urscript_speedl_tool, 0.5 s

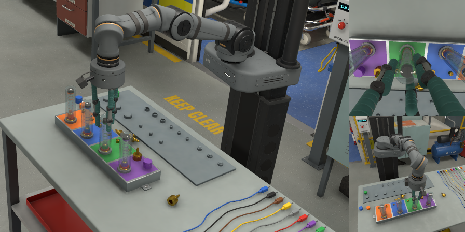R -129 846 1407, 0 100 0, -99 0 12, 35. Base. Camera 990, 5 50 87, 100 -9 0

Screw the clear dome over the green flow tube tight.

speedl(in_tool([0.000, 0.000, -0.001, 0.00, -0.01, 1.87]), a=5)
rq_move(195)
set_base([0.000, 0.000, 0.000])
